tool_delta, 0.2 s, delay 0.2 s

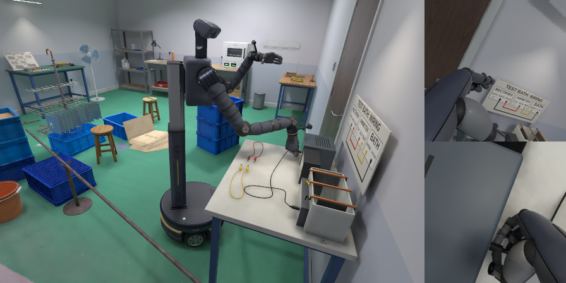R 580 662 1239, 53 75 41, -31 62 -72, 0, tips 14 36 105, 18 58 108, 7 45 63, -10 43 56, -22 42 51. L 399 144 1538, -1 26 -96, -96 28 8, 96, tips 15 12 123, 21 -106 124, 4 -106 125, -13 -107 122, -28 -104 102. Base. Camera 699, 2 44 90, 100 -4 0

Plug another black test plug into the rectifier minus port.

R495500499500500499499t506522487i505478484m500500501r500500500l500500500 L498496502500500500500 B500500500
